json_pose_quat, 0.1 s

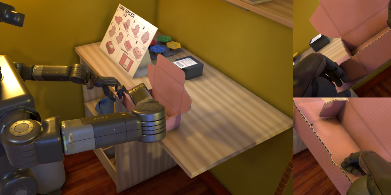R 519 -12 923, -14 -3 -99, 93 35 -14, 80, tips 15 -1 124, 21 95 125, 4 94 125, -13 95 122, -28 96 107. L 500 208 935, 31 -18 -93, -93 14 -33, 13, tips 15 -33 124, 21 -61 126, 4 -61 126, -12 -61 121, -28 -64 109. Base. Camera -66 -849 1797, 47 67 -58, 83 -55 4
{"right": {"position": [0.519, -0.012, 0.923], "rotation": [0.049, -0.569, -0.820, 0.052], "gripper": 0.080, "thumb": [0.015, -0.001, 0.124], "index": [0.021, 0.095, 0.125], "middle": [0.004, 0.094, 0.125], "ring": [-0.013, 0.095, 0.122], "little": [-0.028, 0.096, 0.107]}, "left": {"position": [0.500, 0.208, 0.935], "rotation": [0.059, -0.634, 0.752, -0.170], "gripper": 0.013, "thumb": [0.015, -0.033, 0.124], "index": [0.021, -0.061, 0.126], "middle": [0.004, -0.061, 0.126], "ring": [-0.012, -0.061, 0.121], "little": [-0.028, -0.064, 0.109]}, "base": [0.000, 0.000, 0.000]}

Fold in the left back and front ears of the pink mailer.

{"right": {"position": [0.514, -0.014, 0.906], "rotation": [0.070, -0.565, -0.819, 0.073], "gripper": 0.088, "thumb": [0.015, 0.000, 0.124], "middle": [0.006, 0.110, 0.126], "ring": [-0.013, 0.096, 0.122], "little": [-0.028, 0.096, 0.106]}, "left": {"position": [0.532, 0.197, 0.939], "rotation": [0.034, -0.647, 0.752, -0.123], "gripper": 0.014, "thumb": [0.015, -0.032, 0.125], "middle": [0.004, -0.062, 0.126]}}
